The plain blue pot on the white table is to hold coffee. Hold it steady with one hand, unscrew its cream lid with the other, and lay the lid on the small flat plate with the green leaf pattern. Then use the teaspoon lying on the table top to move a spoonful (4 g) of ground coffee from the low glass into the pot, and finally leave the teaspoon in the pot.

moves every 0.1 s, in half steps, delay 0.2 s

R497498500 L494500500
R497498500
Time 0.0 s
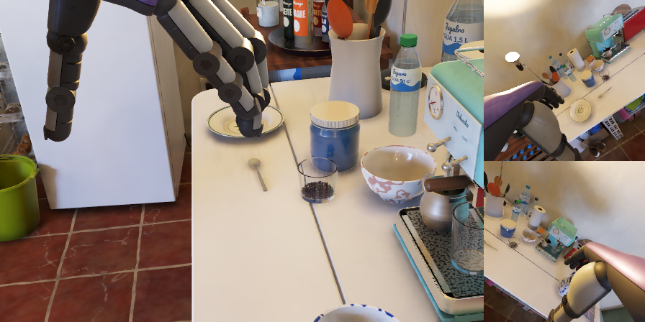C530 R473562390500600500600500509168t526482716i537682718m507683719r478684713l451681680e443503267 L440573555500600500401500490168t526519716i537318718m507317719r478316713l451319680e316577576

Li502500500m501500500r500518502l500504502
Li503500500m502500500r501572489l503539511
Li504500500m503500500r503602448l510593492
Lm503500500r504585407l513605443
Lr503537420l509565421
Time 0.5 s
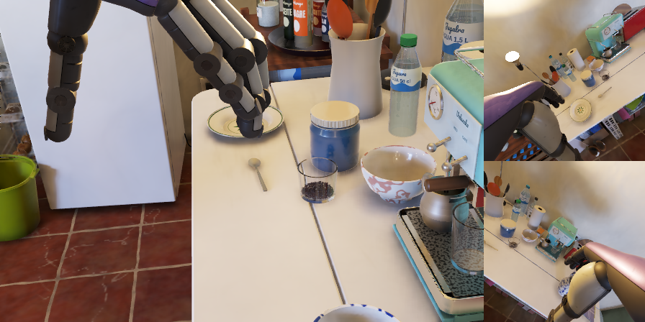C530 R473562390500600500600500509168t526482716i537682718m507683719r478684713l451681680e443503266 L440573555499600500401499490168t526518716i539318718m509317719r478369709l453346689e316577576

Lr501506459l502516439
Ll500499478
Lt500499500i500502501m500501500r501500497l501498491
L510502493500504500500t500491502i500512501m500509500
L532508484500512500500t500486502i500514501m500512500
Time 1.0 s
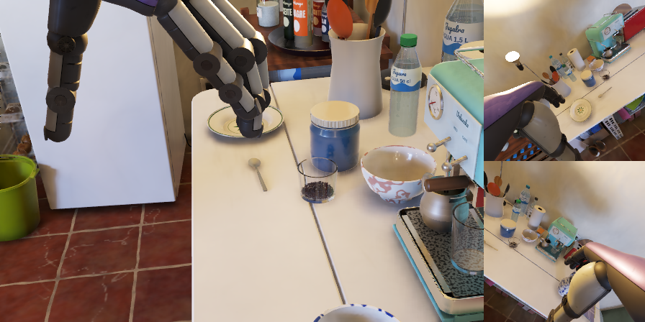C530 R473562390500600500600500509168t526482716i537682718m507683719r478684713l451681680e443503266 L440573555500600500401500490168t526519716i541318718m511317719r482430617l462433609e316577576

L542510478500516500500t500486501i500511500m500512500
L539510480500514497500i501503499m500512500l500500499
L533508486499512493500i500504500m500505500
L536508486498510491500i500504500m500505500e537506496
L545508481498512491500t500498498i500503500e556524489
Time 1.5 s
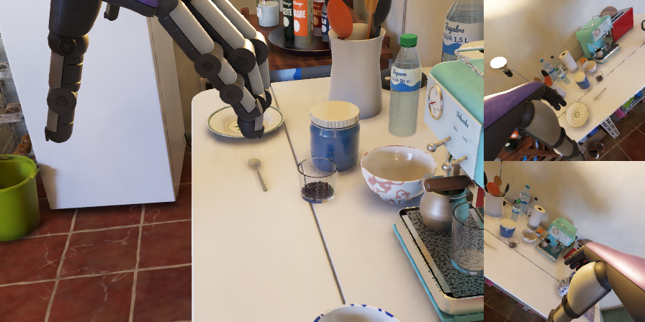C530 R473562390500600500600500509168t526482716i537682718m507683719r478684713l451681680e443503266 L449576551496600502400496501141t526501721i541333719m511334719r483430615l463432605e318567579

L553510475498516491500t500499501i500504500m500504500r500500499l501500499
L559514470497518494500t500499500i501500500m500501500r499500500l501500500
L568516467499520496500t500499500i500499500m500499500r500500501
L579518462499524493500m500499500r500500501
L589520458499528493500
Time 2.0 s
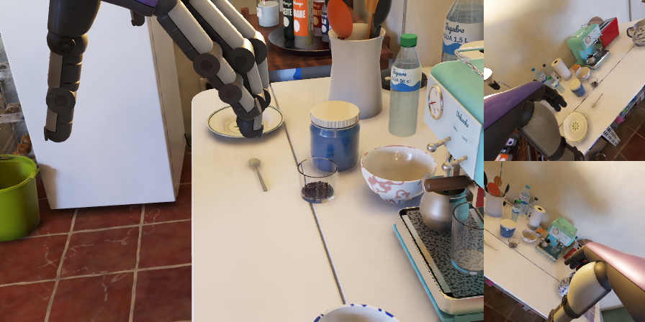C530 R473562390500600500600500509168t526482716i537682718m507683719r478684713l451681680e443503266 L463580545497600500401497516137t526501718i542338719m511338719r483430615l463432604e331570576

L591522457500528494500
L592520456502528493500
L592520456500526492500
L592520456500526492500
L592522458502526493500
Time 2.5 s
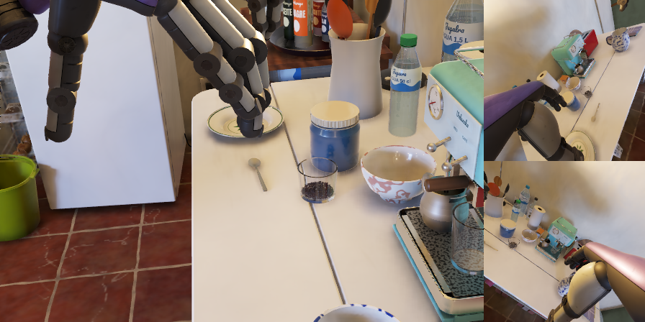C530 R473562390500600500600500509168t526482716i537682718m507683719r478684713l451681680e443503266 L485585536497600500408497539136t527500718i541337719m511337719r483430616l463432604e359578566

L592522458502526493500
L592520456502526493500
L591520454502526490500
L591520457502526490500
L589522458503526492500
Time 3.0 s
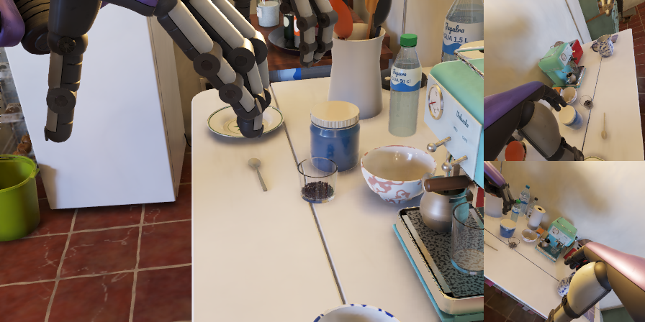C530 R473562390500600500600500509168t526482716i537682718m507683719r478684713l451681680e443503266 L513592524496600499424498565136t527499718i541337719m511337719r483430616l463432604e386576550

L582526459503524492500
L569532463503518492500
L545540475505510490500
L523546487506504492500
L504550496
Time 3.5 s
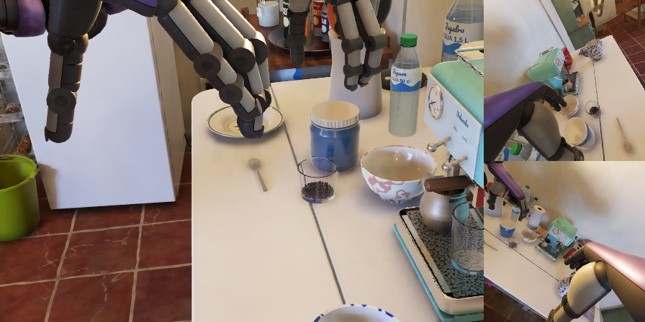C530 R473562390500600500600500509168t526482716i537682718m507683719r478684713l451681680e443503266 L534599514496600497440500580136t526499718i541337719m511337719r483430616l463432604e409564529

L499544499502500493500
L496524498
hold
hold
L496496498
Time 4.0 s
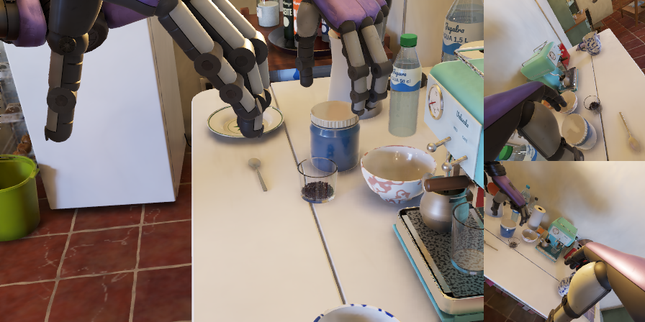C530 R473562390500600500600500509168t526482716i537682718m507683719r478684713l451681680e443503266 L537611513499600500443500582136t526499718i541337719m511337719r483430616l463432604e409569527

hold
hold
hold
hold
L496496498
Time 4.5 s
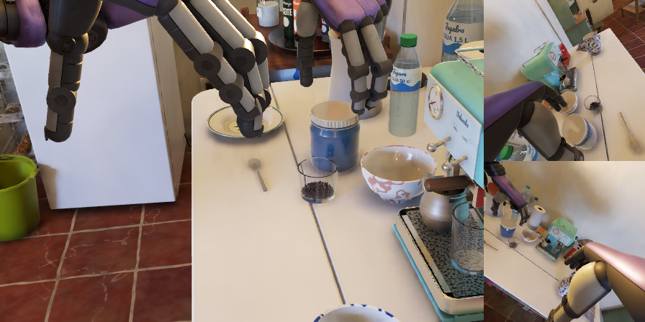C530 R473562390500600500600500509168t526482716i537682718m507683719r478684713l451681680e443503266 L537611513500600500442500582136t526499718i541337719m511337719r483430616l463432604e409570527

Ri501500500r500494501
Ri503500500m502500500r499460498l502478509
Ri504500500m503500500r502401464l508426505
Rm503500500r504399421l512393465
Rm502500500r504439415l509418420
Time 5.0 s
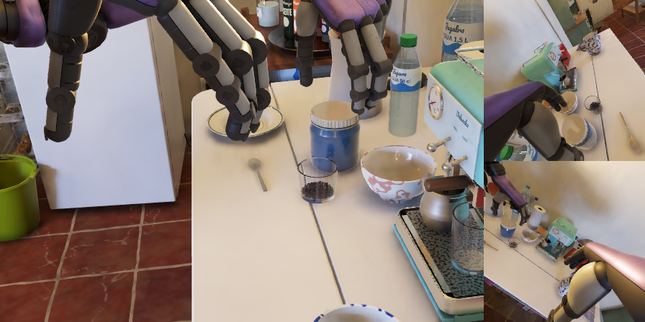C530 R473562390500600500600500509168t526482716i538682718m507683719r478670714l451675683e443503266 L537611513500600500442500582136t526499718i541337719m511337719r483430616l463432604e409570527

Rr502485449l504467425
Rl500498462 L496498498
Rr501500496l501500493
Rr501500496l501500497 L496502498t500496500i500506500m500506500
L496516498t500489500i500512500m500512500
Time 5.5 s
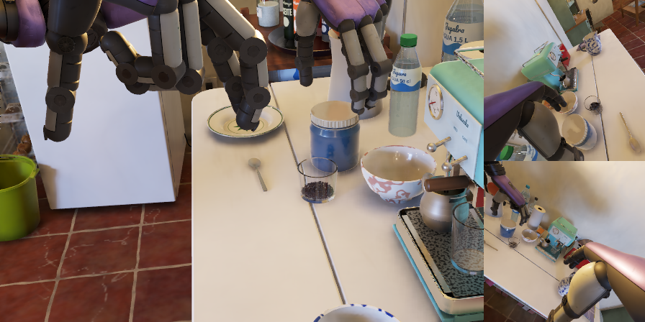C530 R473562390500600500600500509168t526481716i541682718m511683719r482569623l462567608e443503266 L537611513500600500443500582136t526499718i541337719m511337719r483430616l463432604e409570527

Rr500500496l501501498 L496528498i500512500m500512500
Rr500500497l500501498 L497534500t500490500i500512500m500512500
Rr500501497l500501499 L497534500t500490500i500512500m500512500
Rr500501498 L496530498t500491500i500512500m500512500
L496522498t500491500i500512500m500512500
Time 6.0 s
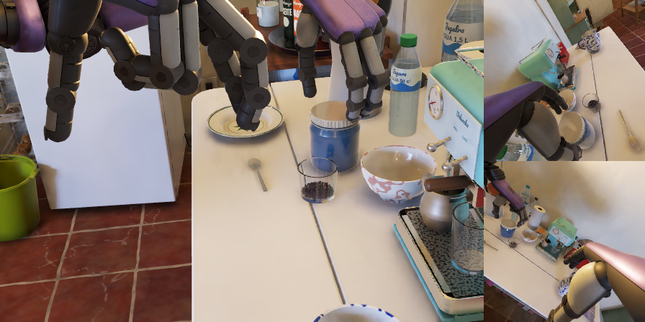C530 R473562390500600500600500509168t526481716i541682718m511683719r483569618l463567605e443503266 L537616513500600500443500582112t527488718i541351719m511351719r483430616l463432604e408573527

L496512498t500491500i500499500m500499500
Lt500490500
Lt500495499i500504499m500504499r500500499l500500499
Lt501485498i499513499m500513498r500500495l500499496
L497498497t501475496i499518498m500518496l501499495
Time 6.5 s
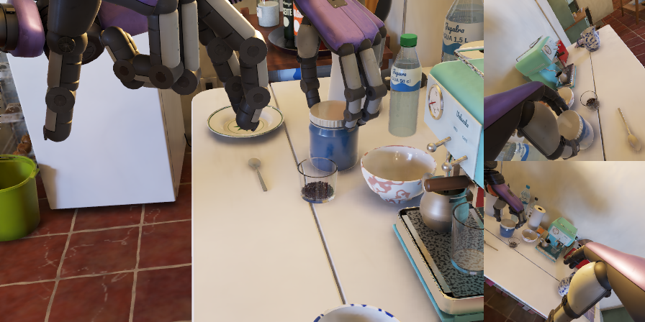C530 R473562390500600500600500509168t526481716i541682718m511683719r483570616l463568604e443503266 L537621513500600500442500582091t526475718i541358719m511358719r483430616l463432604e407575527

Lt502471496m500515497r500500495l502499495
Lt502468496i499516499m500516497r500500495l501499496
Li498516498r500499495l501499496
Lr500499495l500499496
Lm500517497r499499495l500499496
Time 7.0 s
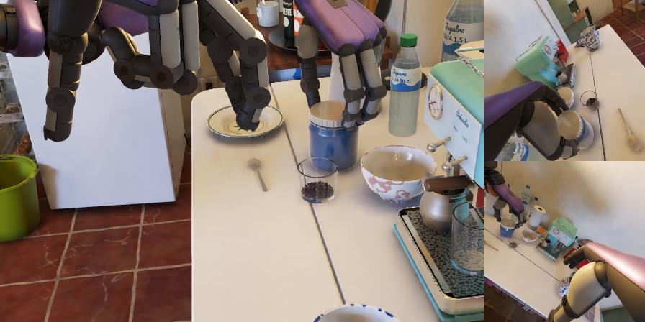C530 R473562390500600500600500509168t526481716i541682718m511683719r483570616l463568604e443503266 L537621513500600500442500582086t527475718i542363719m511363719r483430608l463430597e407575527

Lr499499495l500499496
hold
Lr500498497l500499497
hold
R497502500501500499500t500505502i501492501m500494500 L496492501r500498498l500498498
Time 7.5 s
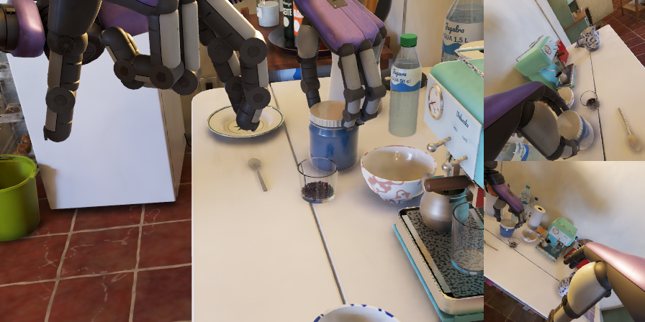C530 R473562390500600500600500509168t526481716i541682718m511683719r483570616l463568604e443503266 L537621513500600500443500582086t527476718i542363719m511363719r483429601l462429592e407576527

R501510501506504500500t500512502m500488500 L496474501r499498498
R506522503513506502500t500508501i500493500m500488500 L496452496
R508534503520508501500t500505500i500495500m500495500 L494432484
R510544502523510501500t499500500i500499500r500500499 L488424470
R513548505525512501500t500508501i500496501m500496500r500500497l501501498 L481422453e519468485
